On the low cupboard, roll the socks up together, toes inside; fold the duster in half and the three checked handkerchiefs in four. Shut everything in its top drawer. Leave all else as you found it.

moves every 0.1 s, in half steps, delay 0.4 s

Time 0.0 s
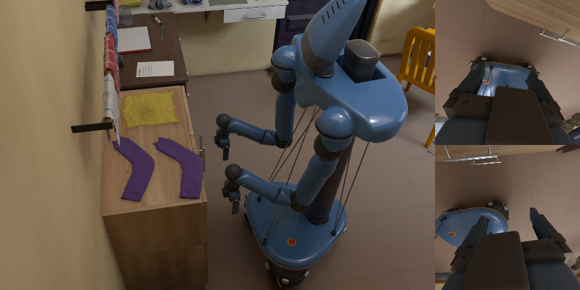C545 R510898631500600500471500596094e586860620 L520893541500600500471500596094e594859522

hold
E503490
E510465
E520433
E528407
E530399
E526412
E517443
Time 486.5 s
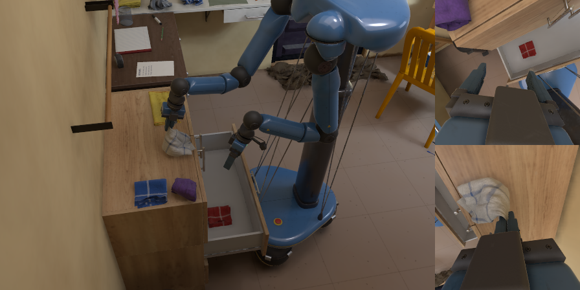C545 R446807578472596495406471483006e527768625 L517817540467594493538520590090e613783552

R463528493499500506500
R465526494497500508500
R467524494497500508500
R469522494498500510500
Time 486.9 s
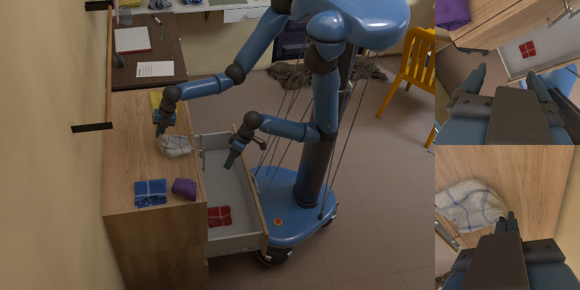C545 R435815576468595495407468483006e521763623 L517817540467594493538520590090e613783552

R470522495498500510500
R472520495498500510500
R474518495498500510500
R478514496499500508500
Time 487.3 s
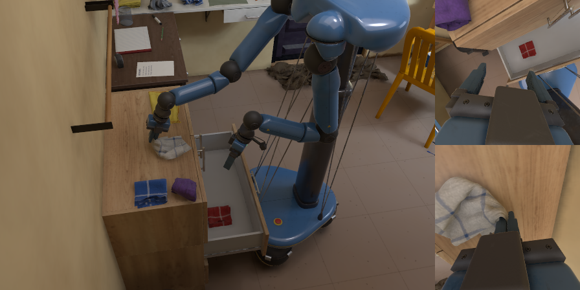C545 R427821575464593493408463483006e516758621 L517817540467594493538520590090e613783552

R486508497499500506500
R496502499
hold
hold
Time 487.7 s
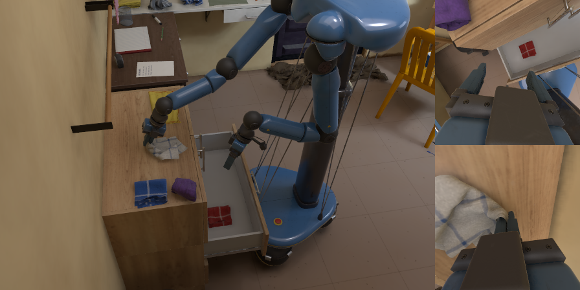C545 R421826574457590492411457484006e512753619 L517817540467594493538520590090e613783552

R500498500500500500519
R500496500500500500534
R494492499
R490490498
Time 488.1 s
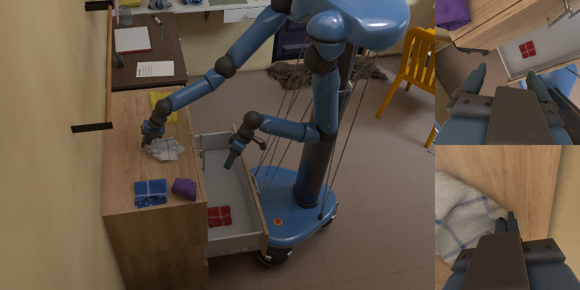C545 R419827573455589492413454484006e511751618 L517817540467594493538520590090e613783552

R490488498
R496486499
R501474504501500496500
R506464509501500494494
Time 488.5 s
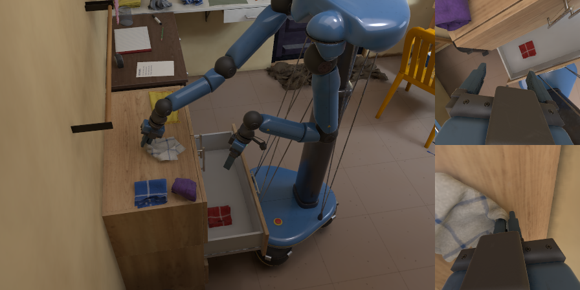C545 R419827573455589492413454484017e510751618 L517817540467594493538520590090e613783552

R508464514501502494500
R509468518499506494500
R512472523495516493500
R514478525492528490500
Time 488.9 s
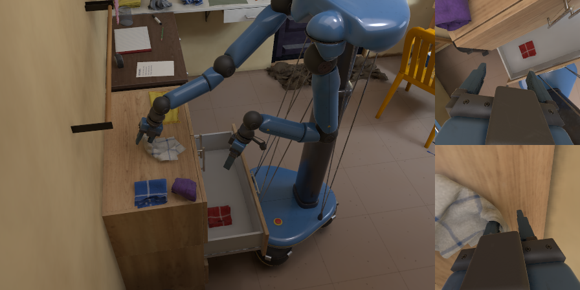C545 R418824573455589492412455484040e510750618 L517817540467594493538520590090e613783552

R515480529492534488500
R519478532492534488500
R522480537492532490500
R525482543492532490500
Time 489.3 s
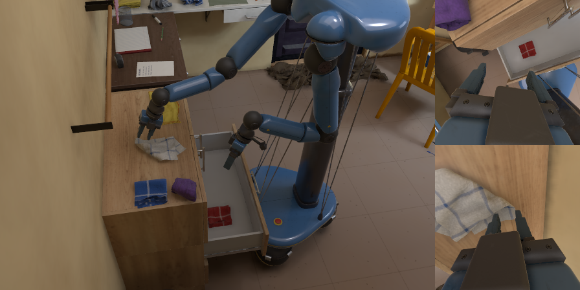C545 R420815577460591493409459490034e512754621 L517817540467594493538520590090e613783552

R526482547492534488500
R528486550492534488500
R529488554492532490500
R532488559492532488500
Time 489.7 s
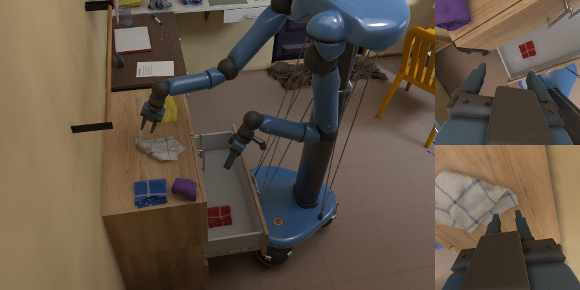C545 R424811584466594497407467516034e514758624 L517817540467594493538520590090e613783552

R534490561492534488500
R537492566492534488500
R538494570492532488500
R536496568492530490500
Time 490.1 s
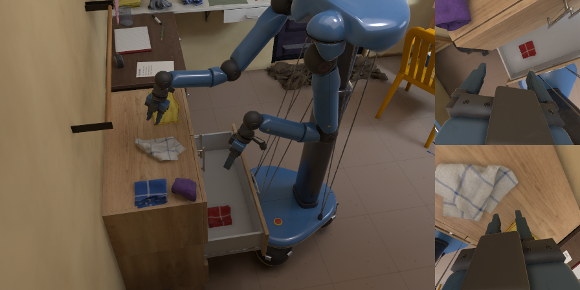C545 R430807595473596498412476541034e517763630 L517817540467594493538520590090e613783552

R523500543495520493500
hold
L500500500
hold
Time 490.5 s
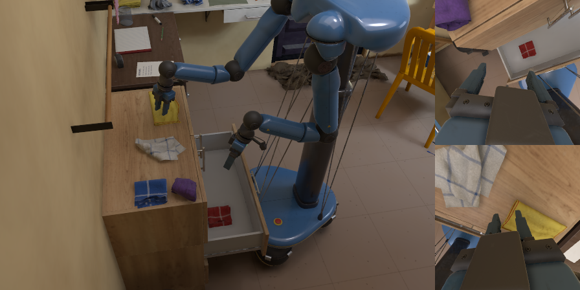C545 R438805610481598497424487564034e522769638 L517817540467594493538520590090e613783552

hold
R502498500
R507502485500490500500
R514510458502476498500
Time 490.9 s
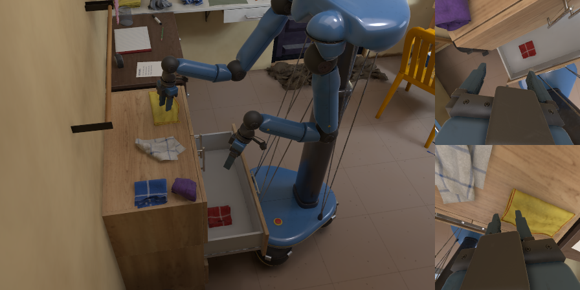C545 R441805615483599496430491571034e524770641 L517817540467594493538520590090e613783552

R519516438503466496500
R520518435503464496500
R522518437501464496500
R521518439501462496500
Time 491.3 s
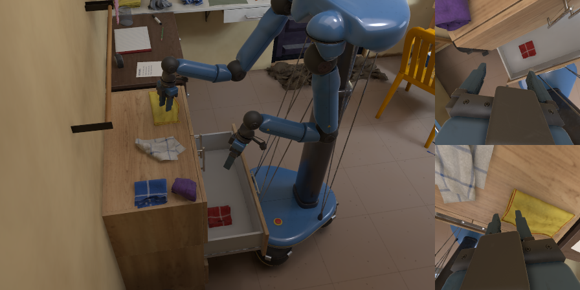C545 R441806614484599496428491568034e524770640 L517817540467594493538520590090e613783552

R521518441501462496500
R519518440501464496500
R517518442500464498500
R516518444503464496500
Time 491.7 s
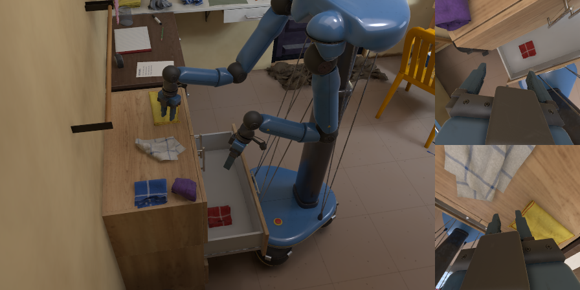C545 R446810600488599494412492547034e524770635 L517817540467594493538520590090e613783552

R516518446503466496500
R514516448500470498500
R515520450500474498500
R513518450500478498500
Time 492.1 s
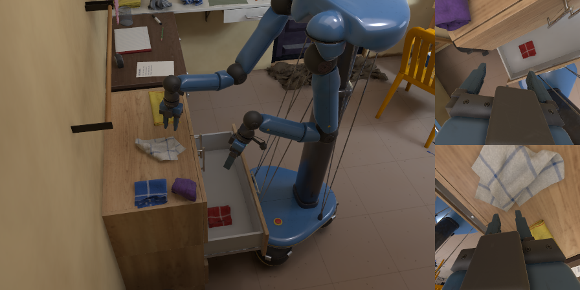C545 R449813589492599493403494523034e524767630 L517817540467594493538520590090e613783552

R513518452500482498500
R511518453500482498500
R510520455500482498500
R510520457500482498500
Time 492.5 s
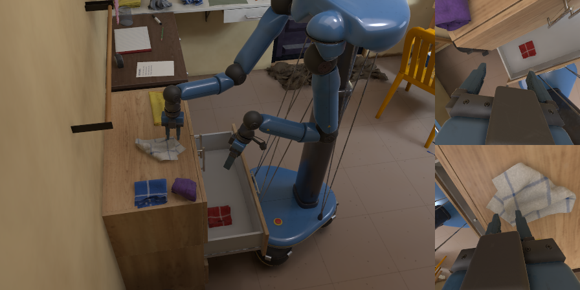C545 R453818575496600493400496496034e522764623 L517817540467594493538520590090e613783552

R508514467500486500500
R503504484500492500500
hold
hold
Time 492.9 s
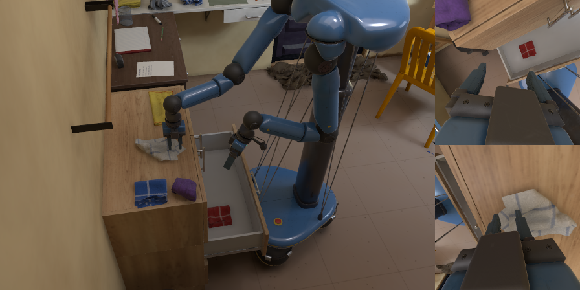C545 R456823565499600493402498482034e520759617 L517817540467594493538520590090e613783552

hold
R500516498
R499532496498502500500
R499530496
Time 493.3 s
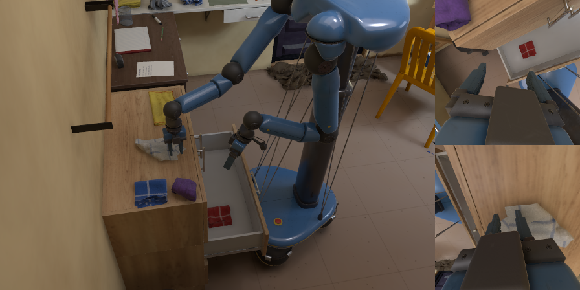C545 R457825560500600494403499474034e519755613 L517817540467594493538520590090e613783552

R498524498
R500518498
R500512498
R500508500
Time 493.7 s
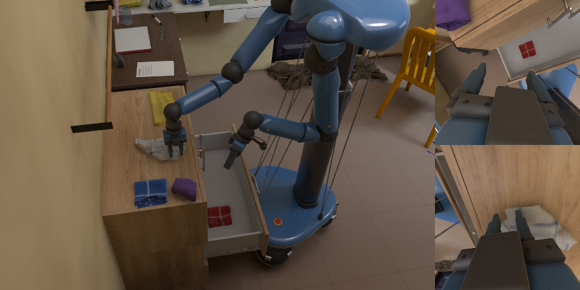C545 R457827560500600493403499475034e518754613 L517817540467594493538520590090e613783552

R502508500
hold
hold
R502506502500500500496
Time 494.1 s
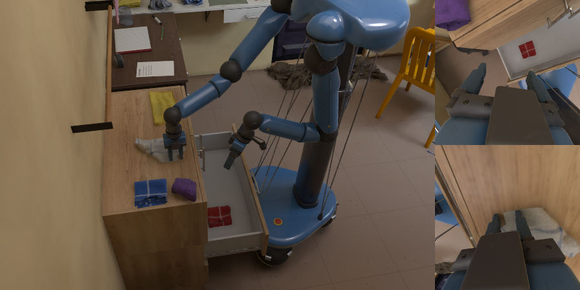C545 R456832559500600493403498475034e516752612 L517817540467594493538520590090e613783552

R502506502500500500491
R500506500500500502500
R498506500500500502486
R496506501500500502500
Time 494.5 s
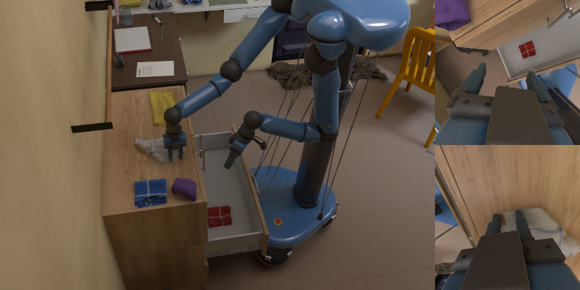C545 R456832559500600493403498475034e516752611 L517817541467594493538520590090e613783552

R496506501500500502494
R496506501500500502500
R498506502500500502492
R496506501499500504492
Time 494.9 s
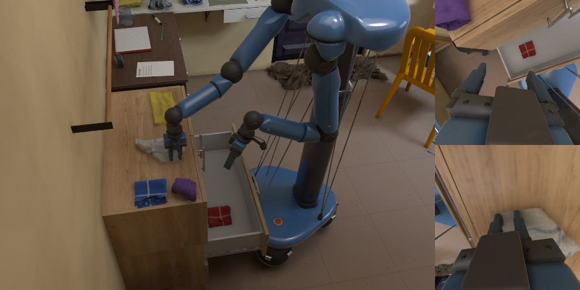C545 R456832559498600492403496476028e517753612 L517817540467594493538520590090e613783552

R494506499499500504495
R490506498500500502495
R490508498500500502500
R492506499
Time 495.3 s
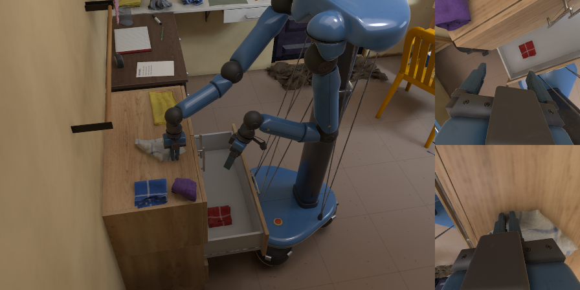C545 R455832559496600492403494475011e517753612 L517817540467594493538520590090e613783552

hold
hold
hold
R500504502
